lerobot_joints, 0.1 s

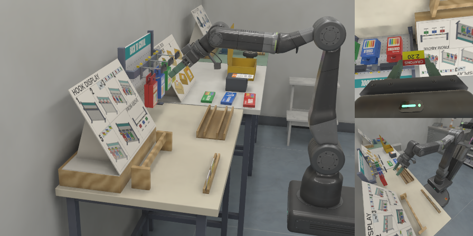R joints -3 13 74 -1 46 2, 635 -41 1082, 73 2 -68, -2 100 0, 59. Torso joints 251. Base. Camera 243 1537 1508, 22 -91 -35, -97 -24 1
{"j1.pos": -2.8, "j2.pos": 12.7, "j3.pos": 73.9, "j4.pos": -1.3, "j5.pos": 46.2, "j6.pos": 2.1, "grip.pos": 54, "t1.pos": 250.7, "forward.pos": 0.0, "left.pos": 0.0, "turn_left.pos": 0.0}

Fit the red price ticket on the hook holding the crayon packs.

{"j1.pos": 2.1, "j2.pos": 16.3, "j3.pos": 65.6, "j4.pos": 3.3, "j5.pos": 50.3, "j6.pos": -4.5, "grip.pos": 48, "t1.pos": 250.7, "forward.pos": 0.1, "left.pos": 0.0, "turn_left.pos": 0.0}
